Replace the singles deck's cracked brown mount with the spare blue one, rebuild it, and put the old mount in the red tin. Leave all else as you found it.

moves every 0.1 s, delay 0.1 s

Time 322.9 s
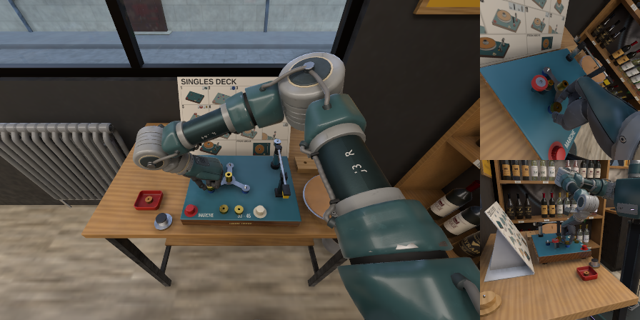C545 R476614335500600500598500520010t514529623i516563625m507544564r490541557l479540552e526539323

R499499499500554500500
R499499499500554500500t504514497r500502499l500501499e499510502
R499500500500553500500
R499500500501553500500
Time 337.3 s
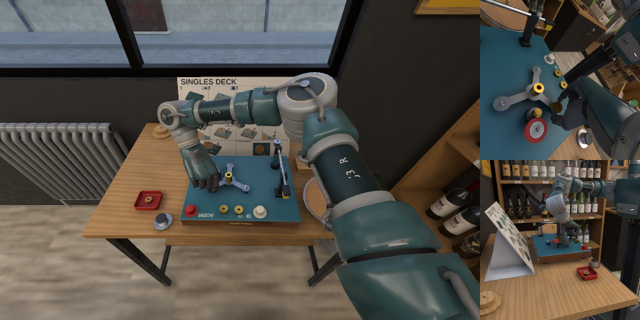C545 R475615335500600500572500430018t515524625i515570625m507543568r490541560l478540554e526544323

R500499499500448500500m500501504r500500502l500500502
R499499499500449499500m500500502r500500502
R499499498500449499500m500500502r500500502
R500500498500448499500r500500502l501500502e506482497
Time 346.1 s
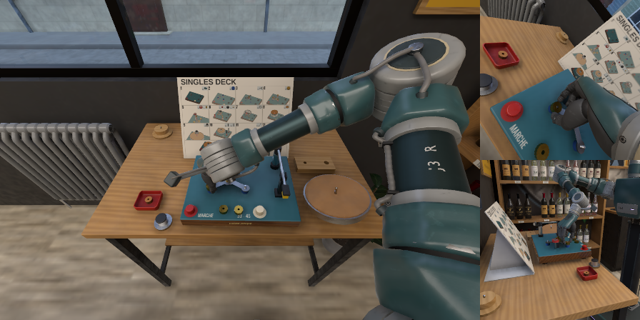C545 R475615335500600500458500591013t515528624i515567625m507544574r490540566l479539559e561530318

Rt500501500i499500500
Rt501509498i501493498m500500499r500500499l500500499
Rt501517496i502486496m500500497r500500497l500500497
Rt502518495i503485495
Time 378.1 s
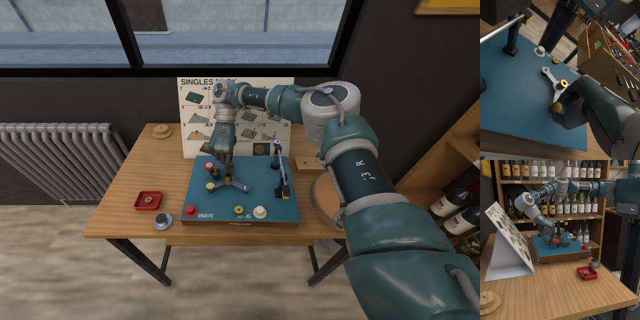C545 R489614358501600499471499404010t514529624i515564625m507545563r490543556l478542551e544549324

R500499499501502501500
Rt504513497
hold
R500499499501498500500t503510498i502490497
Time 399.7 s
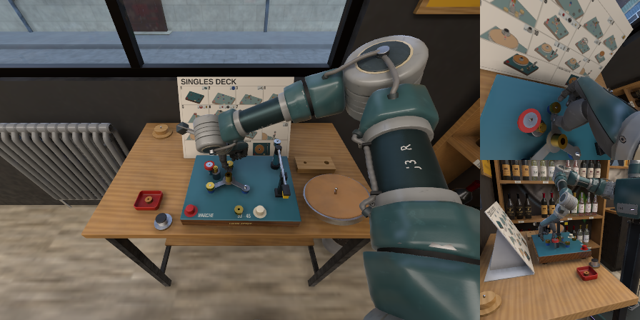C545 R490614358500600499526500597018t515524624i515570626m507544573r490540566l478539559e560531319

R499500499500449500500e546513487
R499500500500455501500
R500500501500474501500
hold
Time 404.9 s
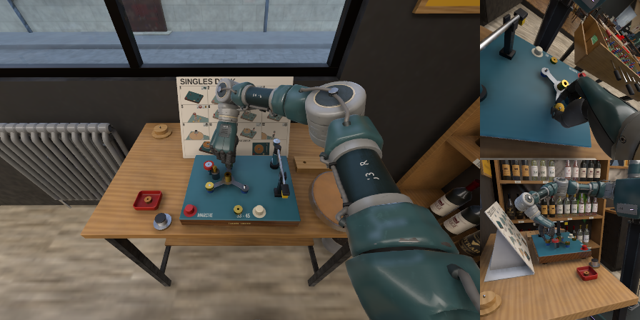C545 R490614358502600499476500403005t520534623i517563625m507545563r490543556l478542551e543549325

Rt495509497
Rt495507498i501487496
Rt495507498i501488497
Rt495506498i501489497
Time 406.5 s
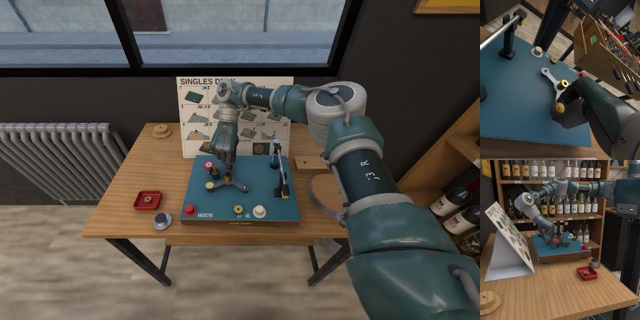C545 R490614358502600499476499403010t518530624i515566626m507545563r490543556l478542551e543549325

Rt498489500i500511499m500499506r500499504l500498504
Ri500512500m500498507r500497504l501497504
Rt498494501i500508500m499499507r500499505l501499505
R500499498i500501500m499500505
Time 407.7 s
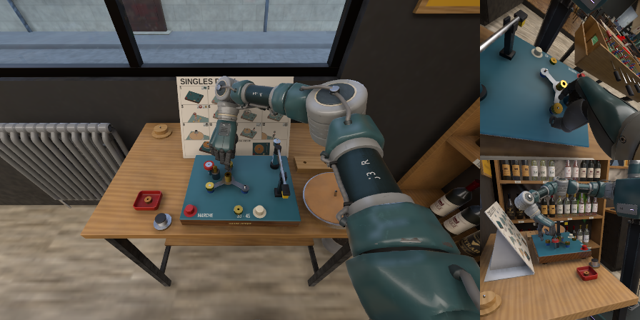C545 R490611358501600500479500402026t515518625i515575625m507544574r490540566l478539559e543547324

R501486487500477500500
R502490481500470500500
R503494480500465500500
R503498480499462499500
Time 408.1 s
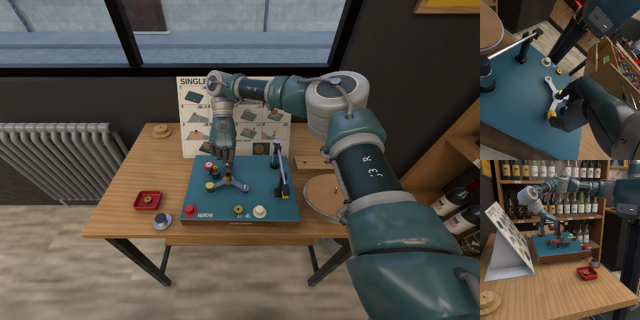C545 R490606352500600501516501401026t515518625i515575625m507544574r490540566l478539559e541543324

R503499481499462499500e491486498
R503499481500462500500e493480497
R503498480500462500500e497481496
R503498480499462500500
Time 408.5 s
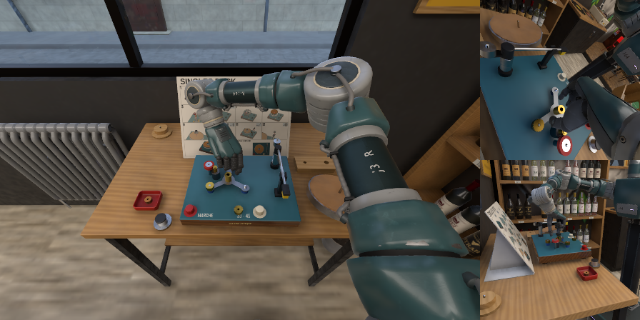C545 R492606345500600501567501426026t515518625i515575625m507544574r490540566l478539559e540536323

R503499481499462499500e499484496
R503500481500462500500e498479494
R502501480500463500500e501481494
R503502480499463500500e505488496
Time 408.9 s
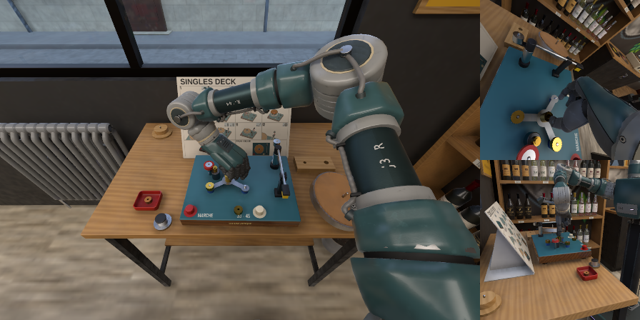C545 R494606337500600501596501473026t515518625i515575625m507544574r490540566l478539559e540528320

R503503481499462500500e507492497
R503504481500462500500e509492496
R502504480500462500500
R502505480500462499500
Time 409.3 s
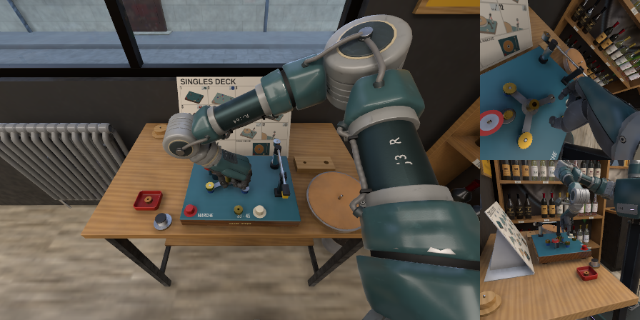C545 R495608329499600500596500529026t515518625i515575625m507544574r490540566l478539559e544524319

R502507481500463499500
R502508481499464500500e517504500
R502508483499467500500
R502508485500471500500
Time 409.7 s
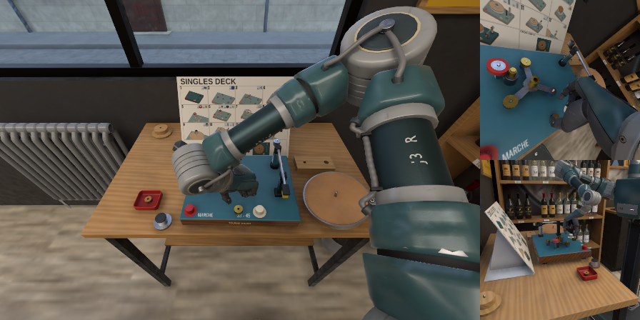C545 R497611322500600500566500575026t515518625i515575625m507544574r490540566l478539559e550524318

R501506487500477500500
R501504490500484500500
R500502495500492500500
hold
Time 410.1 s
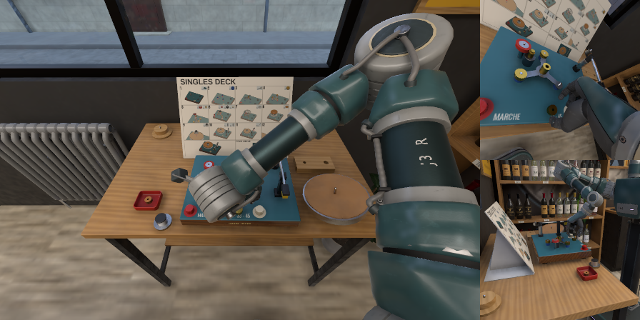C545 R497614317500600500540500591026t515518625i515575625m507544574r490540566l478539559e553525318

R499499499500500500500
R500499499
hold
hold
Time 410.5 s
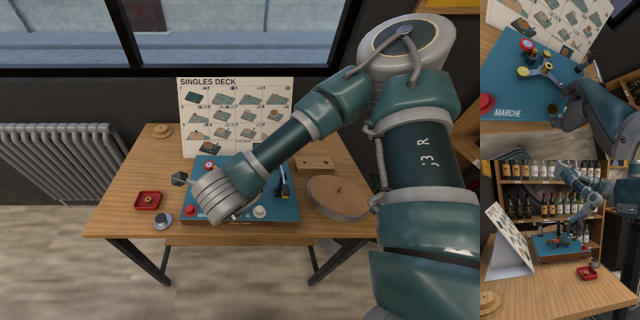C545 R497614317500600500540500592026t515518625i515575625m507544574r490540566l478539559e554525318

hold
R499500499
hold
hold
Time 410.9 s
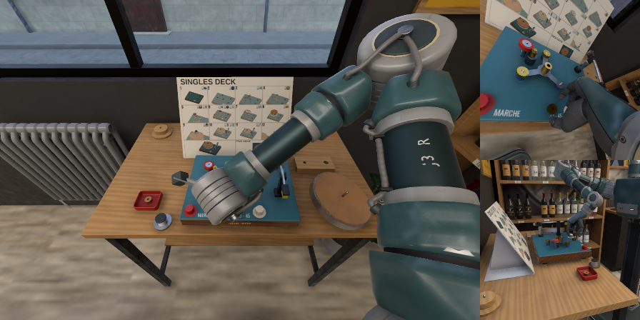C545 R497614317500600500540500592026t515518625i515575625m507544574r490540566l478539559e554525318

hold
hold
hold
R499505498t500504499i500497500
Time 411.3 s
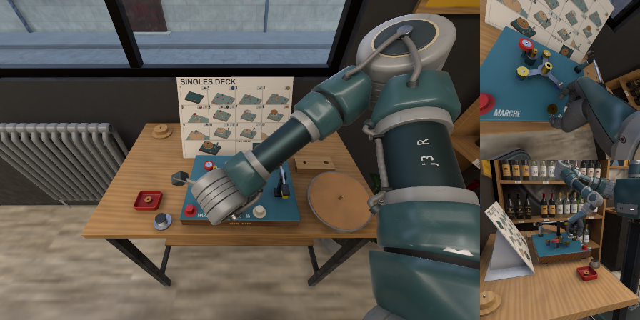C545 R497614317500600500540500592026t515518625i515575625m507544574r490540566l478539559e554525318

R499511498t500506499i500496500
R499512498t500505500i500496500
R499509498t500503500i500496500
R499505498t500503500i500496500
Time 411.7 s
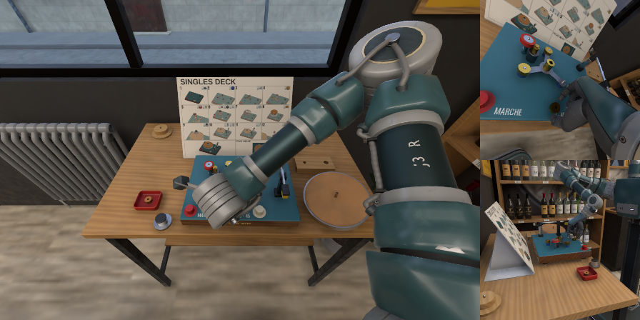C545 R497618317500600500540500592019t515523624i515571625m507544574r490540566l478539559e552528319

Rt500504500i500496500
Ri500496500
Rt500504500i500496500
Rt500504500i500495500
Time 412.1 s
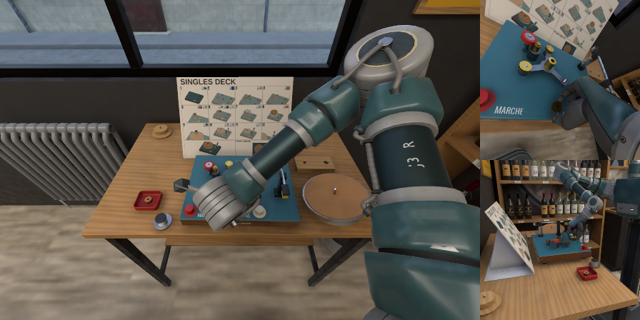C545 R497619317500600500540500592013t516527624i515567625m507544574r490540566l478539559e552528320

Rt499504500i500495500
Rt499501499i500498499
Rt500505498i501494498m500500499r500500499l501500499
Rt501510497i501490497m500500497r500500497l501500497
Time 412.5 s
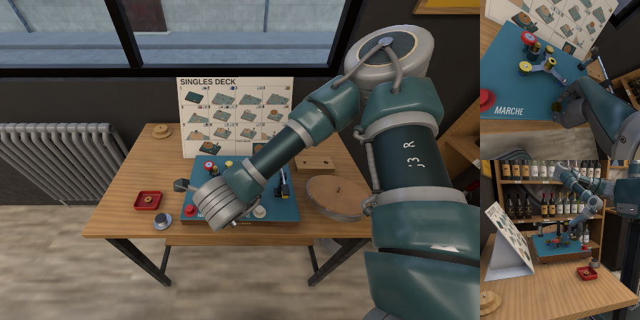C545 R497619317500600500540500592011t515528624i515566625m507544574r490540566l478539559e552528320

Ri501491498
Rt501509498m500500497r500500497l501500497
Rm500500497r500500497l501500498
Rm500500497l500500498
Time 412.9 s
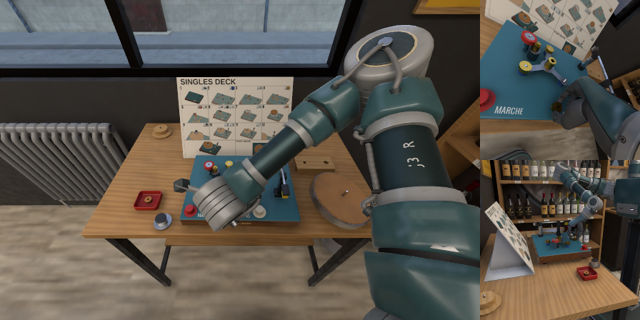C545 R497619317500600500540500592010t515529624i515565625m507544571r490540562l479539556e552528320

Rm500500497r500500497l500500498
hold
Rm500500497r500501497l500501498
hold
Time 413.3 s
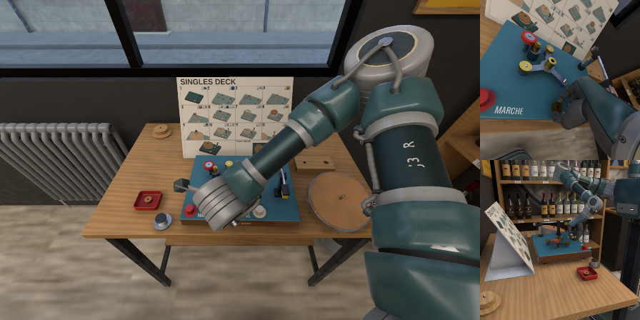C545 R497619317500600500540500592010t515529624i515565625m507544567r490540559l479539554e552528320

Rm500500497l500501498
Rm500500497r500501499
hold
R499497499
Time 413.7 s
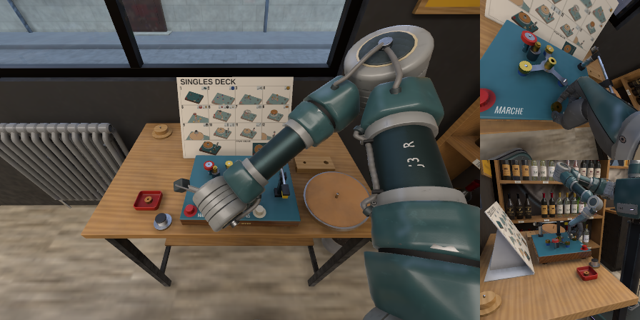C545 R497619317500600500540500592010t515529624i515565625m507544563r490541557l479541552e552528320

R499494499500499500500m500501500r499501499l500501499
R500488500500495500500
R500483501500490500500
R502482508500482500500
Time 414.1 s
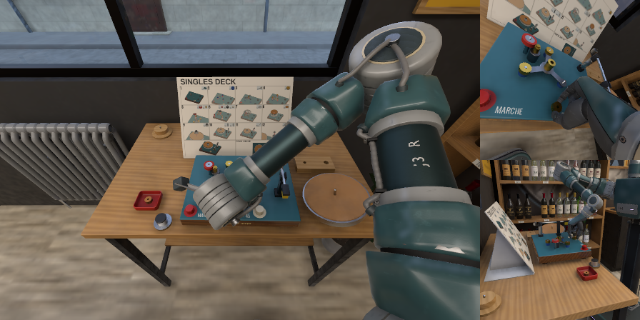C545 R497615317500600500535500594010t515529624i515565625m507545563r490542556l478542551e556525318

R504484515500475500500
R505487518500470500500e555507481
R505491518500467501500e561521479
R505492519500466501500e559526476
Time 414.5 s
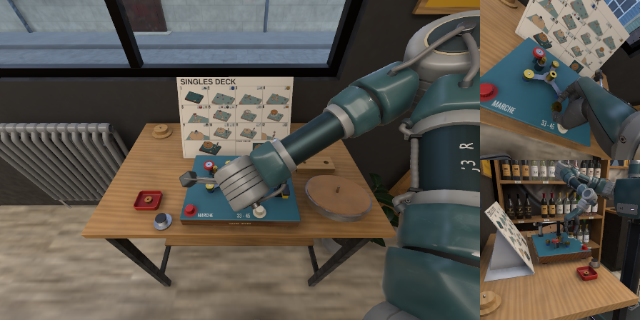C545 R499609324500600500498500600010t515529624i515565625m507545563r490542556l478542551e577527310

R505492519500466500500e552525475
R504493516500468500500e540525477
R503495514500472500500e529516481
R502496511500478501500e519508485
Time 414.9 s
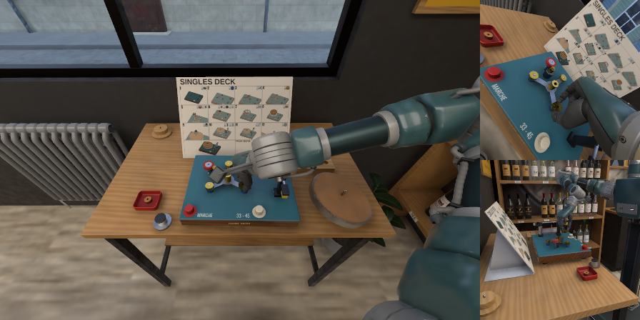C545 R501606332501600499452501588010t515529624i515565625m507545563r490542556l478542551e593535301

R502496509501484501500e512503489
R501497504501491501500
hold
hold
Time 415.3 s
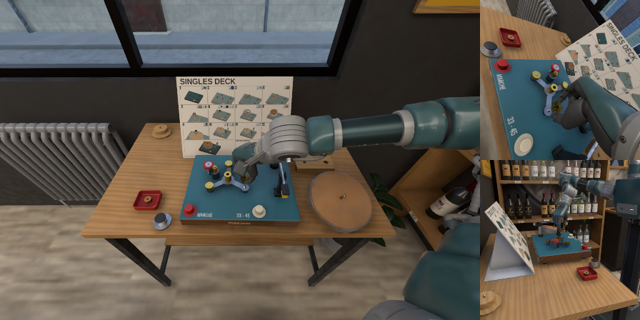C545 R502605335500600500435500576010t515529624i515565625m507545563r490542556l478542551e596536299

hold
hold
hold
hold
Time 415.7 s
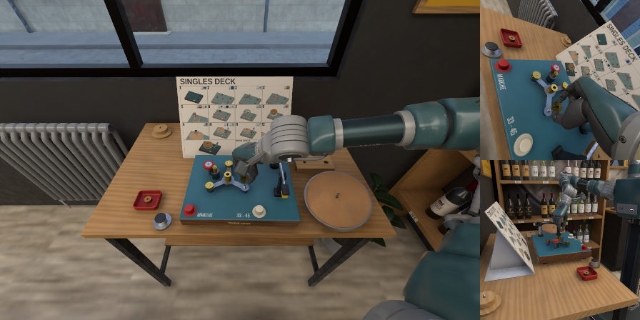C545 R502605335499600500435499576010t515529624i515565625m507545563r490542556l478542551e596536298

hold
hold
hold
hold
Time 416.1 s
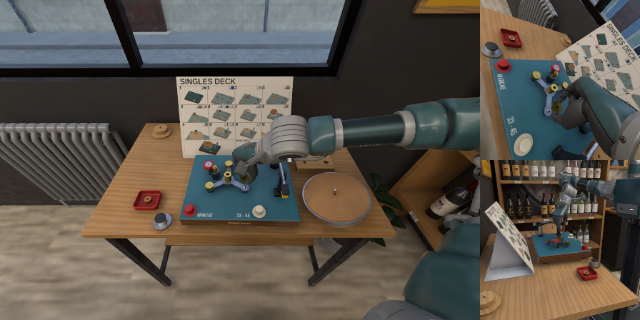C545 R502605335499600500436499576010t515529624i515565625m507545563r490542556l478542551e596536298

hold
hold
hold
hold
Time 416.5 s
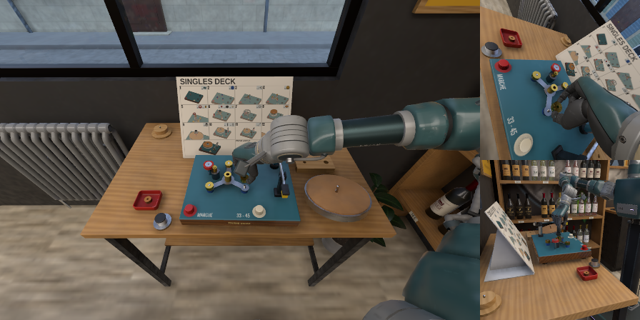C545 R502605335499600500436499576010t515529624i515565625m507545563r490542556l478542551e596536298

hold
hold
R499500498
hold
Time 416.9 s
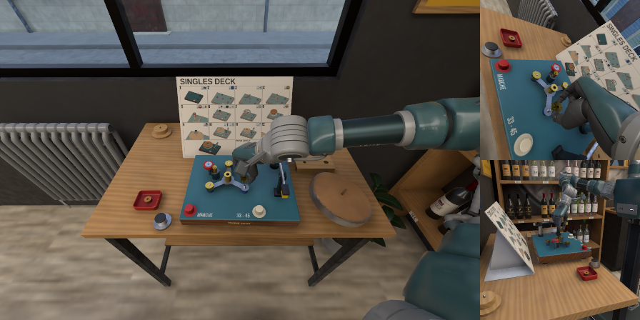C545 R502605335499600500436499576010t515529624i515565625m507545563r490542556l478542551e596536299

hold
R499499499
hold
hold
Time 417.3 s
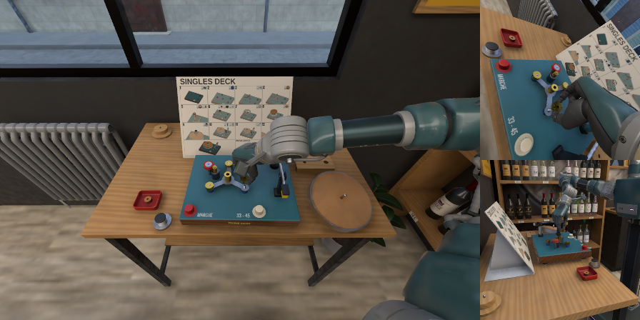C545 R501605335499600500436500576010t515529624i515565625m507545563r490542556l478542551e596536299

hold
hold
R500506499
R500512500e501509502
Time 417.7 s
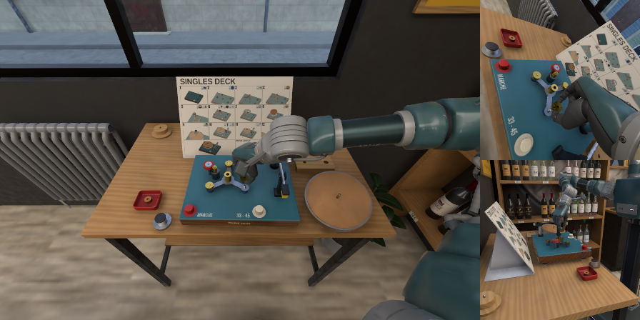C545 R501605335499600500435499576010t515529624i515565625m507545563r490542556l478542551e596536299

R500514500e500513503
R500511499e500513502
R499506498e500508501
Re500503500
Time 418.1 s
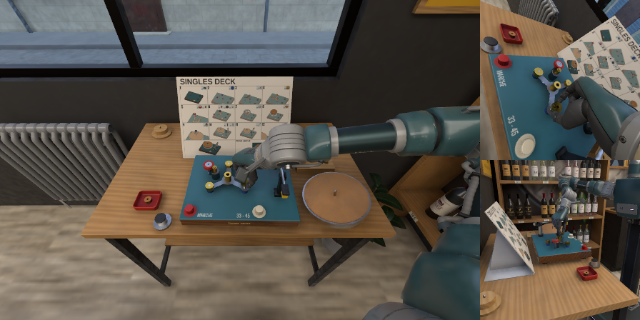C545 R502610335500600500436500577010t515529624i515565625m507545563r490542556l478542551e596540300

hold
hold
hold
hold
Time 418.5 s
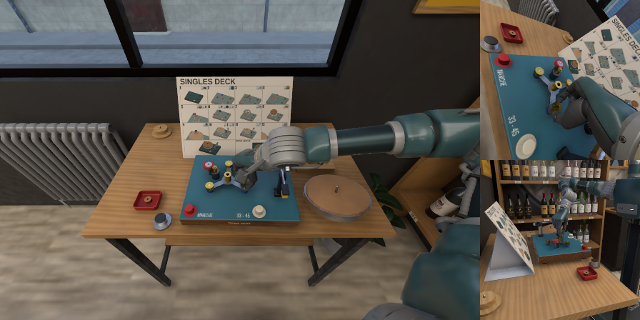C545 R502611335499600500436500576010t515529624i515565625m507545563r490542556l478542551e596540300

R500501499
R500502499
R500503498
R499503498
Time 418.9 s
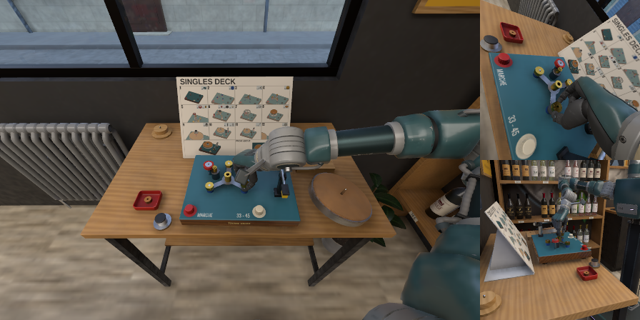C545 R502611335499600500436499576010t515529624i515565625m507545563r490542556l478542551e596541300

R499504499
R499504499
R500504499
R500503499
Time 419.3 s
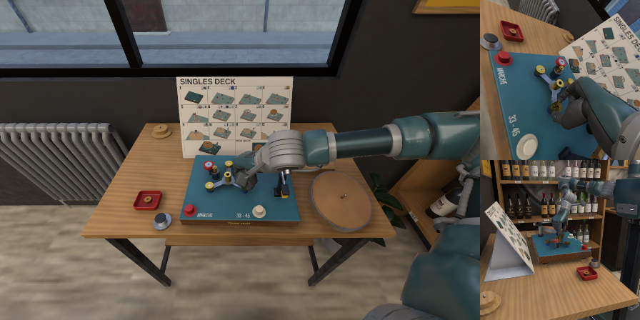C545 R502613335499600500436499576010t515529624i515565625m507545563r490542556l478542551e596542300

R499502499
R499501499500500499500
hold
hold
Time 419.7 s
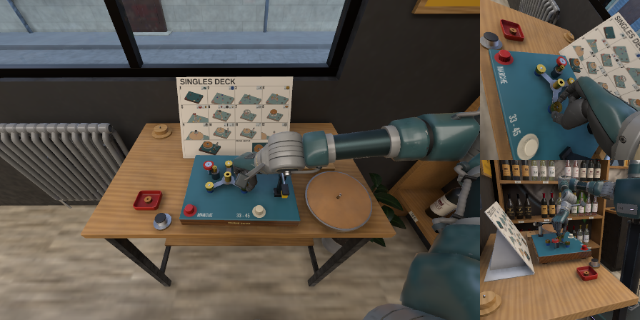C545 R502614335500600500436500576010t515529624i515565625m507545563r490542556l478542551e596542301

hold
R500501498500522500500t501510497i502490497r500501500e496514507
R500501498500544500500t501513497i502487496
R499500499500555500500
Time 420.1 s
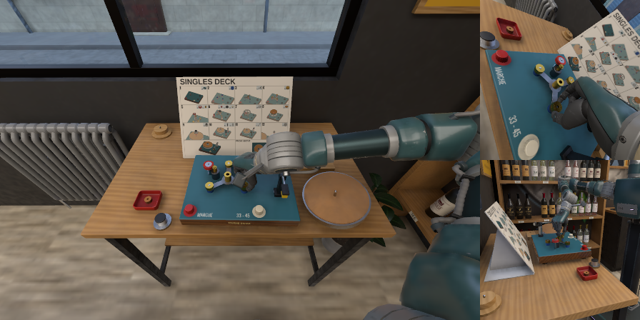C545 R502614335500600500453500588010t515530624i515565625m507545563r490543556l478542551e592545305

R499500498500557499500
R499500498501557499500
R499500498501557499500e447501528
R499500498500557499500e446486521
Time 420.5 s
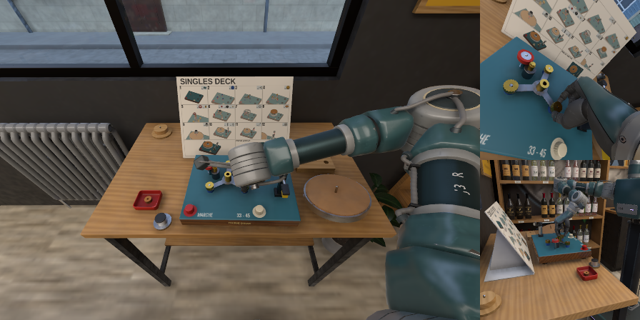C545 R502614335499600500532501595010t515530624i515565625m507545563r490543556l478542551e572545317

R499500498500557498500e446471514
R499499498500558498500e449465507
R499499499501558499500e462479504
R500499499501557499500e473489502
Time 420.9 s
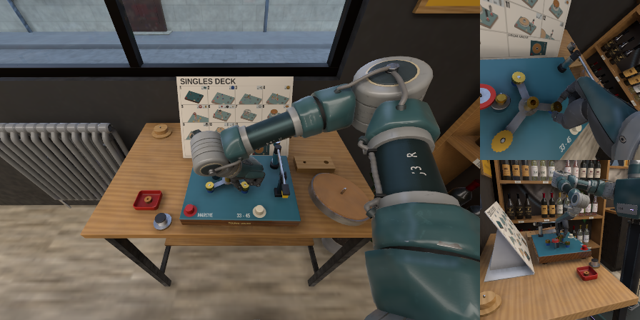C545 R502614335499600500592501539010t515530624i515565625m507545563r490543556l478542551e552534321

R500499499500557500500e484498502
R499500499500557500500
R499500499500556500500
R499500499500556500500t503513496
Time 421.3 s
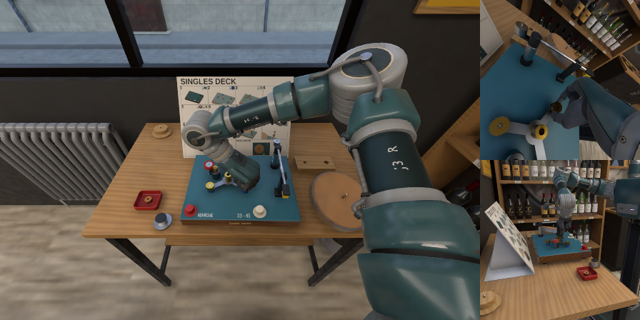C545 R502614335500600500590500457010t515530624i515564625m507545563r490543556l478542551e549536322

R499500499500556500500e515510500
R499500499500556500500
R499500499500556500500
R499500499501556500500
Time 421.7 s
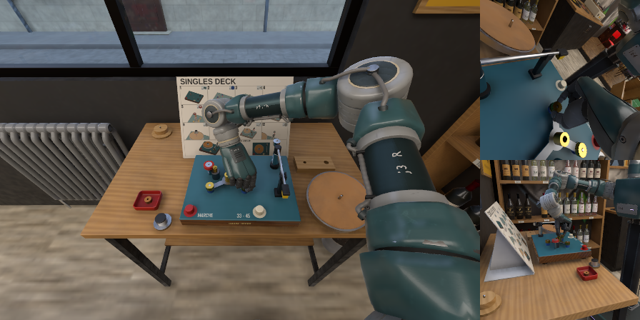C545 R501614335500600500530500404010t516530624i515564625m507545563r490543556l478542551e558539321

R500500500501554500500
R500500499500535501500
R499500499500514501500
R499500499500502500500
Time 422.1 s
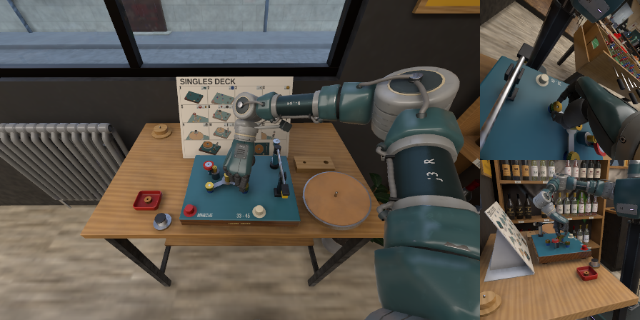C545 R501614335500600500468500405010t516530624i515564625m507545563r490543556l478542551e569541318

hold
Rt500512496
hold
hold
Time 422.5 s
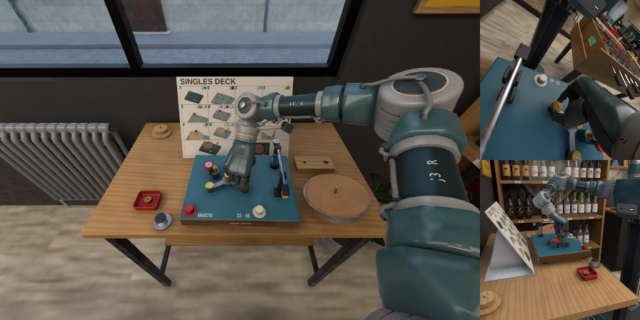C545 R501614335500600500468500405010t517530624i515564625m507545563r490543556l478542551e569541318

R499500499500495500500t500510497i502490497
R499500499500488500500t500504499i501496499
R499500498500472500500t500499500i500501500
R499500498500457500500t500499500
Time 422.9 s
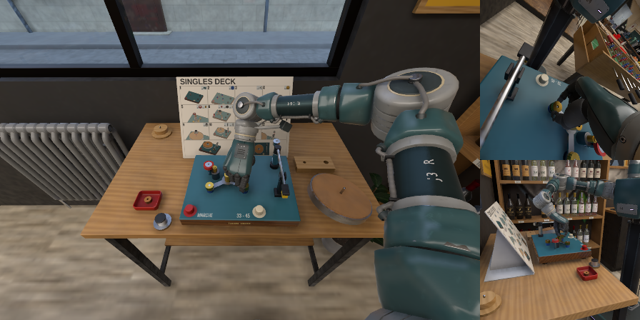C545 R501614335499600500480499402011t517529624i515565625m507545563r490543556l478542551e565541319

R499499498500449500500t500498500i500502500
R499499498500448499500t499498500i500502500
R500499498500448499500t499498500i500502500e473492504
R500499498500448500500t499497500m500499503r500499502l500499501
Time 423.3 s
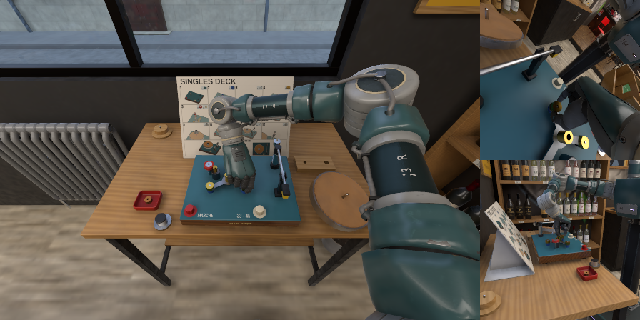C545 R501614334500600500551500414014t517527624i515568625m507545563r490543556l478542551e553540322

R500498498500448500500i500501500m500499507r500500504l501498505
R500499499500448499500i500501500m499498507r500499504l500499504
R500499499500449499500t499499500m499500506r500497504l501498504
R500499499500449500500m500500502r500498504l500499504e502488497
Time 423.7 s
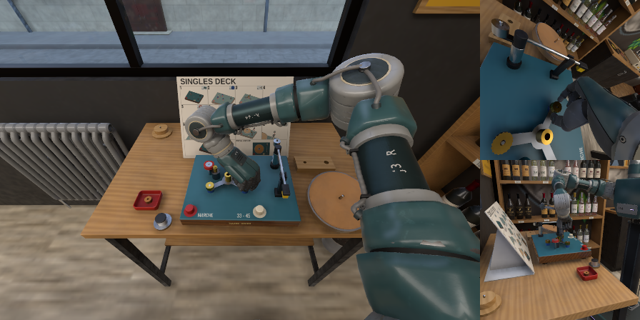C545 R502614334500600499597500474017t516525624i515570625m506543570r490542560l478540555e549536322

R500499499500449500500m500500502r500499505l501499504
R500499499500448500500m500500502l500501503
R500500499500448500500l501500502e521488492
R500500499500449500500m500500502
